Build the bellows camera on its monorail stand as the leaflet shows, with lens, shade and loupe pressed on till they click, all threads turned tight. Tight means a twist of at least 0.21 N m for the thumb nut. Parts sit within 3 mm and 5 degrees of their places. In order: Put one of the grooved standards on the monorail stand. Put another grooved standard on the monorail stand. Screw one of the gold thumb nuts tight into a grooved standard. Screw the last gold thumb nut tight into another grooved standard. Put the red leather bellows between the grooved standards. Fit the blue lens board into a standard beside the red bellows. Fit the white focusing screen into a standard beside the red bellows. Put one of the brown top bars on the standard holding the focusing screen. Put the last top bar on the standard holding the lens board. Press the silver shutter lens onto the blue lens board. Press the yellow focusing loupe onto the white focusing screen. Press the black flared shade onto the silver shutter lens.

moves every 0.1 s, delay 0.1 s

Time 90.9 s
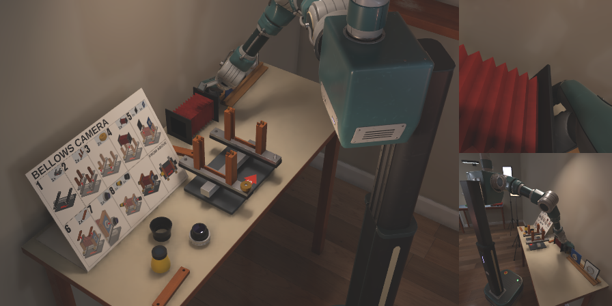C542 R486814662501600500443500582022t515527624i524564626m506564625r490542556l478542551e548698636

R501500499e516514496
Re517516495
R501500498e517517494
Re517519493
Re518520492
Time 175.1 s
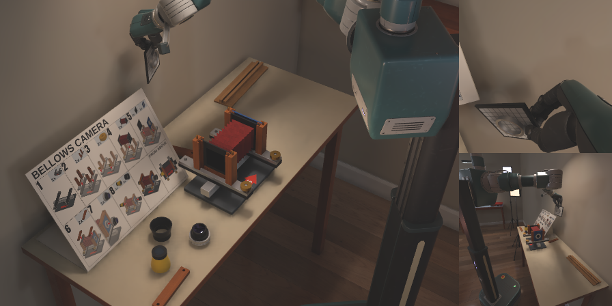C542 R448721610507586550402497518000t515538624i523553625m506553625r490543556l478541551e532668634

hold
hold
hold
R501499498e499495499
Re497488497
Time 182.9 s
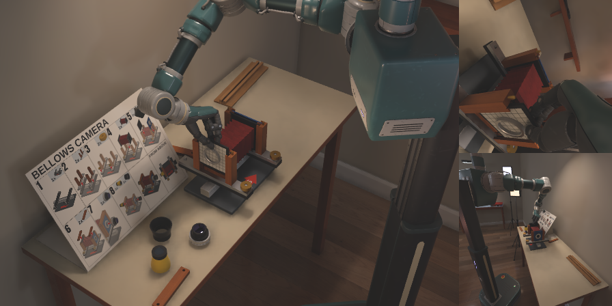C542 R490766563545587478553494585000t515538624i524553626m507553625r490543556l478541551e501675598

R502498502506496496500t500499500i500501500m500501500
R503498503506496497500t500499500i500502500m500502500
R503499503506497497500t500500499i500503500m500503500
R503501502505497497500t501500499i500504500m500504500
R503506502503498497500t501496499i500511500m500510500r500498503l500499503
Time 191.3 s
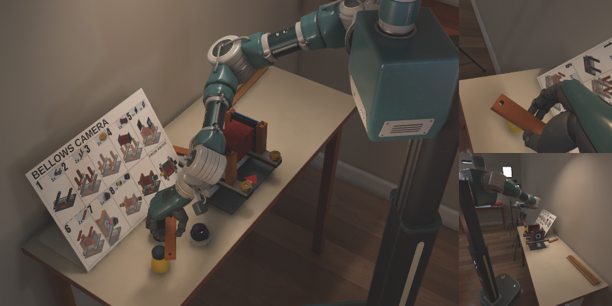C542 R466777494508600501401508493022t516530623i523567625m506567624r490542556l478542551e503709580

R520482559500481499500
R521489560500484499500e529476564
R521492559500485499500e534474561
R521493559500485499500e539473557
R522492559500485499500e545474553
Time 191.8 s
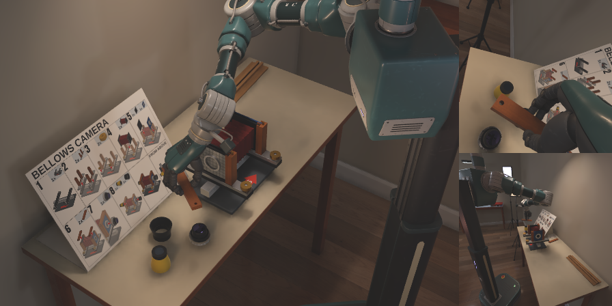C542 R476766526507600504411508456022t516530623i523567625m506567624r490542556l478542551e515697614

R522488559500483500500e549470548
R523486558500480500500
R522483552501476500500
R521483544501474499500
R515493529500480499500
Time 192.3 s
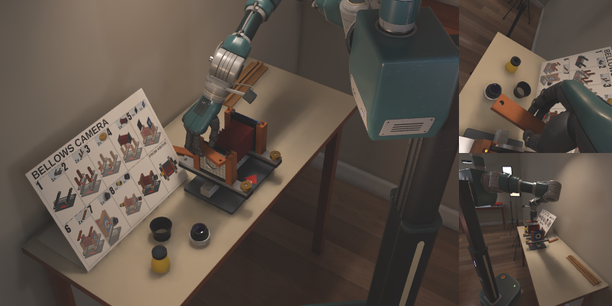C542 R486762553506600505426508433022t516530623i523567625m506567624r490542556l478542551e540682637

R508507515500489500500
R503512505500495500500
R502507500
hold
hold
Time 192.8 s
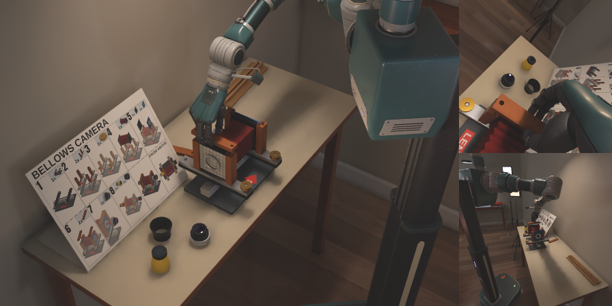C542 R491761564505600507445508417022t516530623i523567625m506567624r490542556l478542551e547679641

hold
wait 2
R500499498
hold
R501499498
hold
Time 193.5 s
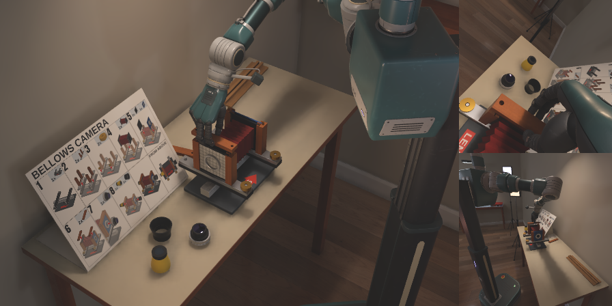C542 R491761564505600507445508417022t516530623i523567625m506567624r490542556l478542551e547679641

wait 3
R502501498
R502502498500500499500
R502504498
R502505499t500512497i500495499m500494499r499501499
R502506499
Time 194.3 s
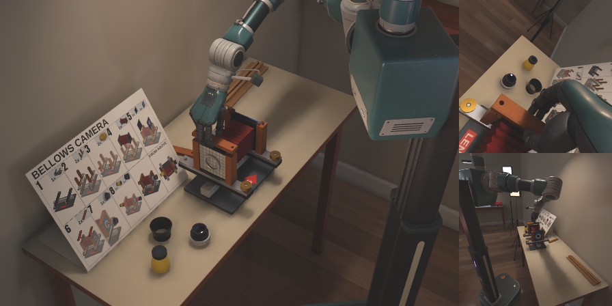C542 R491763564506600507445509417022t516530623i523567625m506567624r490542556l478542551e547680641

R502506499
R502506499
R502506498
R502504498
hold
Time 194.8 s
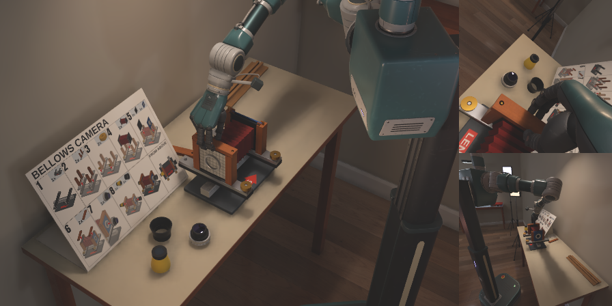C542 R491766563506600507445509417022t515530624i524567625m506567625r490543556l478542551e546681640

R502501499
hold
hold
R501499499
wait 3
Rt500509498i500496499m499495498
Rt500503500i500499500m500498500
Rt500499500i500501500m500501500
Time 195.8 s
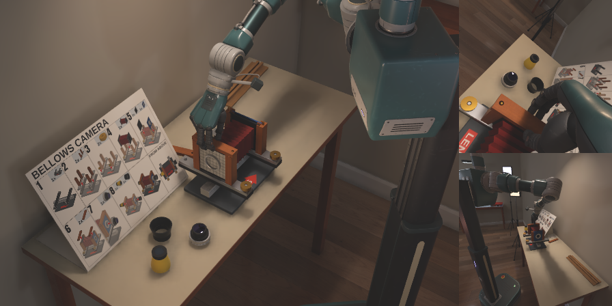C542 R491766564506600507445509417022t515530624i524567625m506567625r490543556l478542551e546681640

Rt500499500i500502500
Rt500499500i500502500m500502500
Rt500498500i500503500m500503500
Rt500494500i500505500m500505500r500499501l500499501
Rt500494500i500503500r500499502
Rt500495500r500498506l501498505
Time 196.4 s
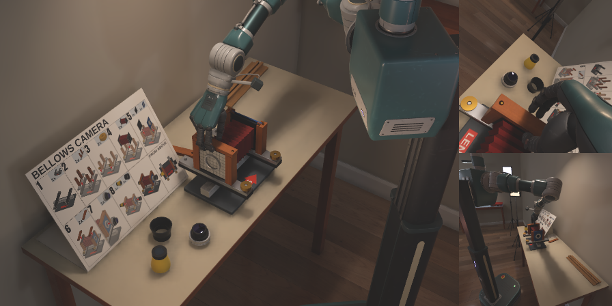C542 R491766564506600507445509417033t515525624i524573625m506572625r490542556l478541551e546681640

Rr500499504l501499504
Rt500498500l501498504
Rr500500502l501500504
hold
Rr500500502l500500502
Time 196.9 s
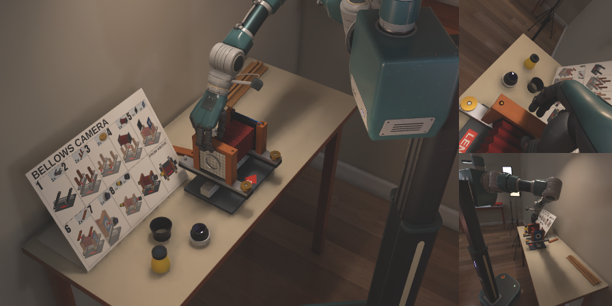C542 R491766564506600507445509417037t515521624i524573625m506573625r490541561l479539557e546681640

Rr500500502l500500501
Rr500500502l500500501
R501496498r500500502
R501489498r500500502
R496479500500499501500t500499500i500501500m500501500
R487471504500497502500
R474469512500495504500
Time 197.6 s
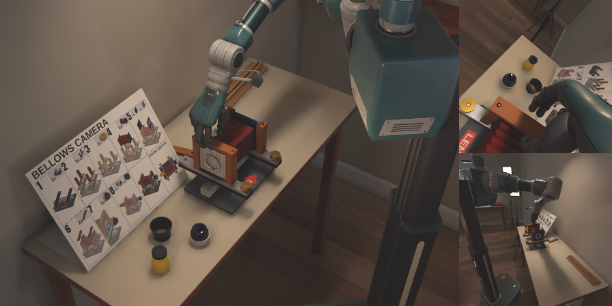C542 R490762564505600507445509417038t515520624i524573625m506574625r490541566l478539560e547680641

R462475521500493505500
R457484531500492505500
R459491539500492505500
R468497548500493505500
R477502554500494504500
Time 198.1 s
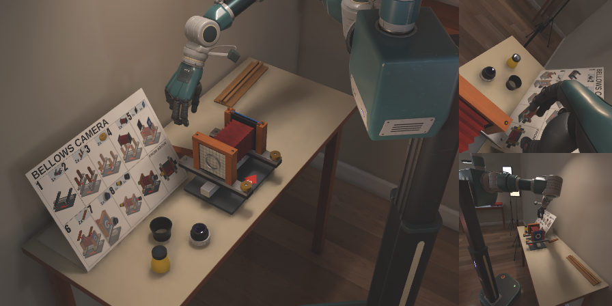C542 R474751574498600507454505412039t515520624i524574625m506574625r490541566l478539560e546678641

R484508557500495503500
R488514557500496503500
R491523553501497503500e498504499
R493534545501497503500
R495545533501497502500
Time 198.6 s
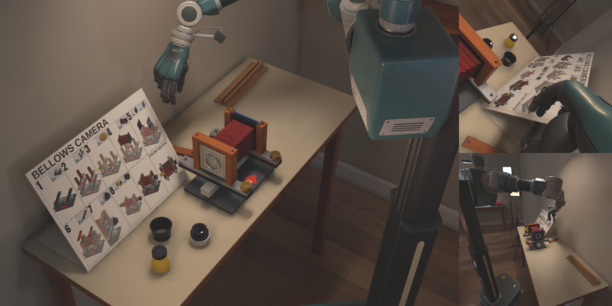C542 R463757604491599505462502408039t515520624i524574625m506574625r490541566l478539560e548679641

R497555520500497502500
R498559508500497502500
R499561500
R500558494501498501500e480533480
R501554491e483535479
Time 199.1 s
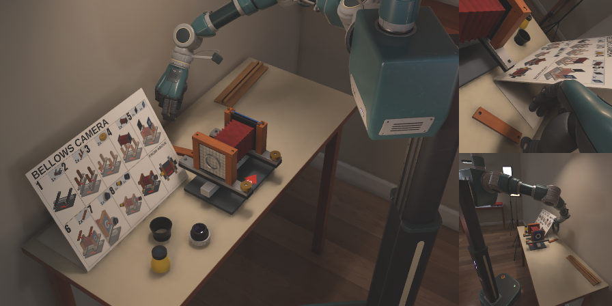C542 R460784614489599504466500406039t515520624i524574625m506574625r490541566l478539560e540691636

R501544490501499502500e489533481
R502533492e495529484
R502518495e497519490
R502507497
hold
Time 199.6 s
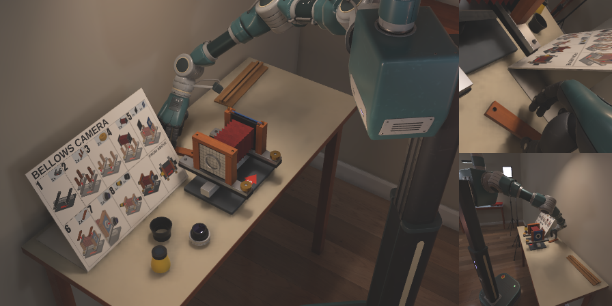C542 R460804610487599505467500406039t515520624i524574625m506574625r490541566l478539560e535705628

hold
R501499499
R501500499t500502500i500498500m500498500
R500507499500499500500t500504500m500497499
R499515499t500501500m500498500
R499520499
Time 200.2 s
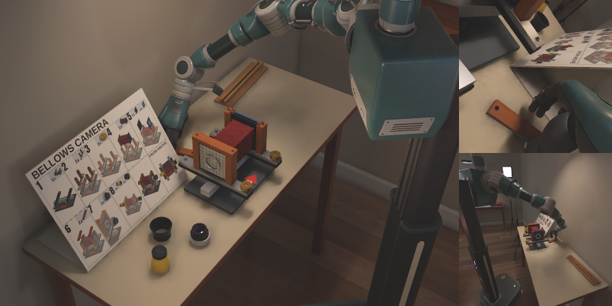C542 R460807610487599505468500405035t515522624i524572625m506572625r490541566l478539560e535706627

R499519499
R500512499
hold
R502499500
Ri500501500
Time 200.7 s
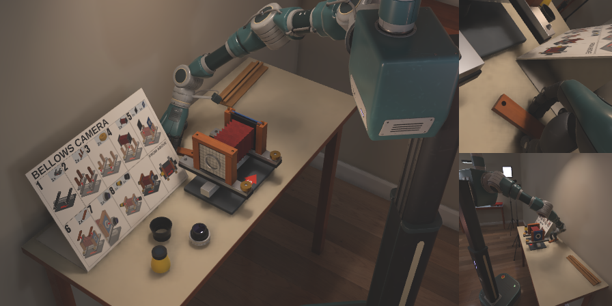C542 R459813610487599504468500405036t515521624i524572625m506572625r490541566l478539560e532713621

hold
Rt500504500i500496500m500495500
hold
Rt500504500i500495500m500495500
Rt500504500i500495500m500495500
Ri500495500m500495500
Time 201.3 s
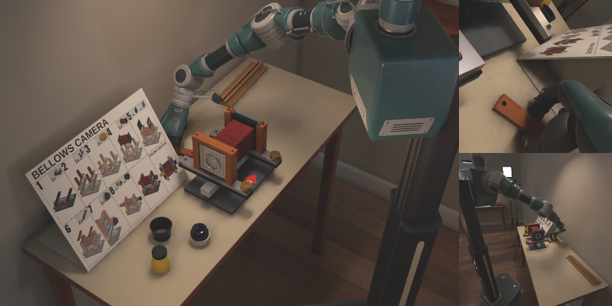C542 R459813610487599504468500405028t515525624i524569625m506567625r490541566l478539560e532713621

Rt500503500i500495500m500494500
Rt500499500i500495500m500500499
Ri500494500
Rt500502500i500499500m500497499
Rt500509499i499497499m500494499r500500499l501500499
